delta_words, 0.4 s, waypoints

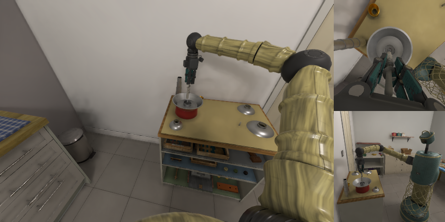R 152 352 795, 0 100 0, 20 0 -98, 23. Base. Camera 630, 0 61 79, 100 0 0

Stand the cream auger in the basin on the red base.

R right 2 down 7 away 1 tipaway 0 close 9 B500500500
